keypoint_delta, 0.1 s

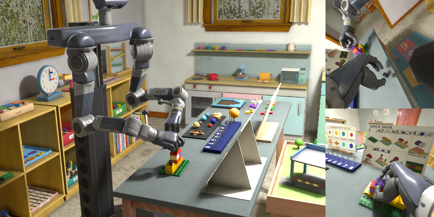R 42 615 1569, 36 78 51, 93 -23 -30, 16, tips 17 25 108, 17 66 109, 6 45 62, -10 43 55, -22 42 50. L 25 662 1823, 2 100 -7, 38 6 92, 28, tips 15 -25 124, 24 -68 125, 6 -68 125, -10 -40 66, -21 -39 60. Base. Camera 1444, -1 27 96, 100 3 0

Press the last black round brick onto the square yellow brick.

R511497506493508486466518496t499511495i502488494m500500500r500500500l500500500 L500515500497501495501501506t500495500i500504500m500504500r500499499l499499499 B500500500
